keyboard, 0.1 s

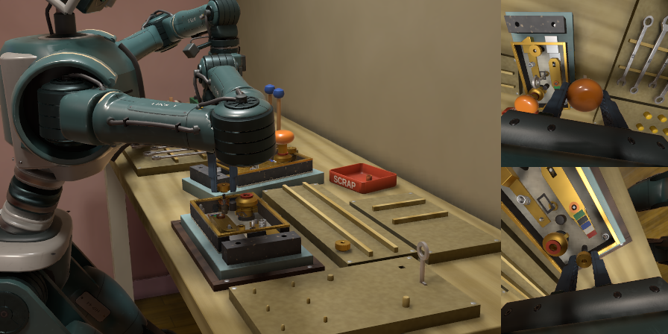R -63 394 1268, 0 100 -1, -100 0 3, 23. L -65 312 1610, -1 100 0, -32 0 95, 51. Base. Camera 460, -1 27 96, 100 3 0

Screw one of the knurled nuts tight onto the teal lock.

R> f3 x11 L> x10
